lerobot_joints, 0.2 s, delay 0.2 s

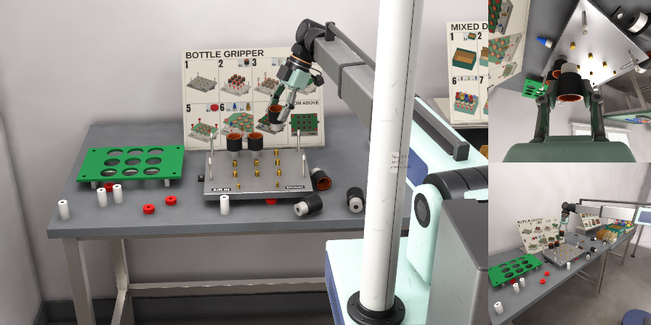R joints -11 92 185 185 28 -97 70, 823 255 169, -18 43 -88, -85 -53 -8, 42. Torso joints 698. Camera -847 385 923, 88 -2 -48, -4 -100 -3
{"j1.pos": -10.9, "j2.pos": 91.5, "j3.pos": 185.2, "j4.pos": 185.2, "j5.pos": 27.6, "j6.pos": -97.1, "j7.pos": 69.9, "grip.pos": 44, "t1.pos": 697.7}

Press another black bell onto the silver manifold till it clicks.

{"j1.pos": -10.4, "j2.pos": 87.0, "j3.pos": 192.2, "j4.pos": 192.3, "j5.pos": 29.7, "j6.pos": -96.9, "j7.pos": 72.4, "grip.pos": 33, "t1.pos": 697.9}
